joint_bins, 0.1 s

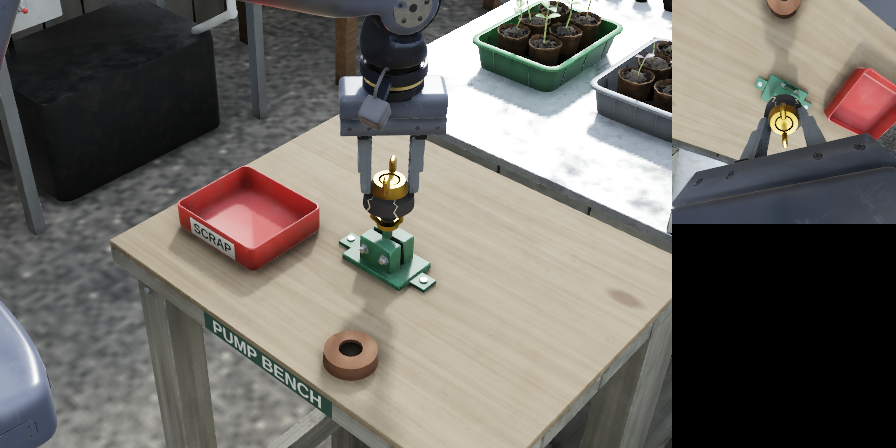R joints 19 41 69 1 70 110, 559 -165 121, 1 1 -100, -78 63 0, 42. Torso joints 457. Camera -41 -776 711, 52 61 -61, 76 -65 0

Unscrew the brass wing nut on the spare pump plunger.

128 128 128 128 128 85 75 128
